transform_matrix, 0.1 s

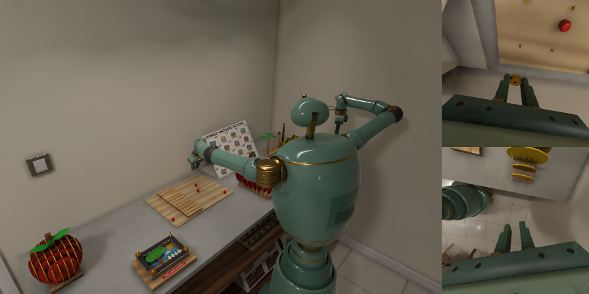R 315 -512 289, 0 0 -100, 61 -79 0, 18. L 736 288 81, 40 6 -91, -14 99 0, 23. Base. Camera -654 886 952, 78 -45 -44, -51 -86 -2
right matrix: 0.793 0.609 0.002 0.315 0.609 -0.793 0.004 -0.512 0.004 -0.002 -1.000 0.289; gripper: 0.018
left matrix: -0.905 -0.135 0.404 0.736 -0.123 0.991 0.056 0.288 -0.408 0.001 -0.913 0.081; gripper: 0.023
base: 0.000 0.000 0.000

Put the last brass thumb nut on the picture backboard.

left matrix: -0.803 -0.484 0.348 0.720 -0.441 0.875 0.200 0.300 -0.401 0.007 -0.916 0.121; gripper: 0.000
